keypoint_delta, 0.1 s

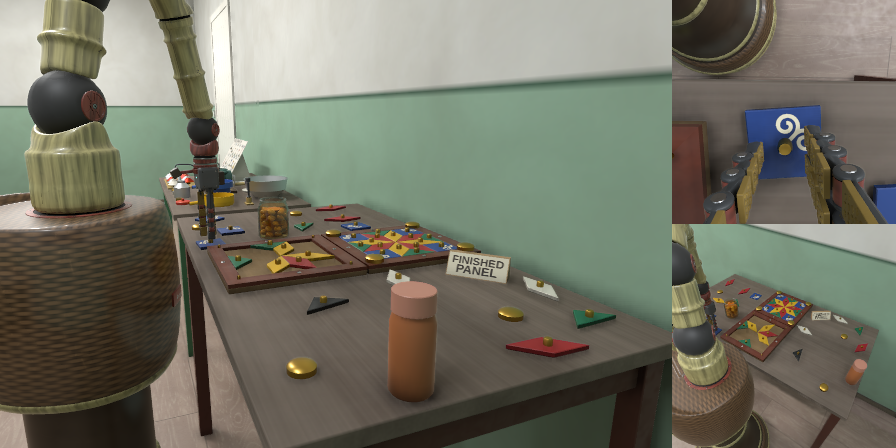R -356 325 1308, 0 100 0, -43 0 90, 36. Base. Camera 371, 0 23 97, 100 0 0

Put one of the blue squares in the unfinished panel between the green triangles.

R500511501492499516509500482 B500500500
